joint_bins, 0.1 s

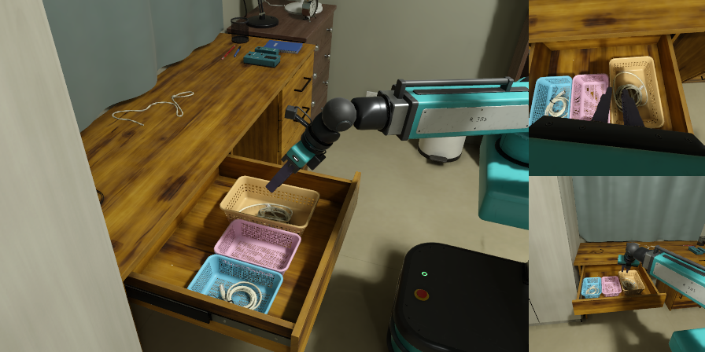R joints -34 95 17 -19 -68 49, 637 302 178, 54 0 -84, -17 -98 -11, 23. Torso joints 460. Camera 317 1175 878, 30 -75 -59, -93 -36 -1

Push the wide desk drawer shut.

125 128 125 129 128 130 45 128
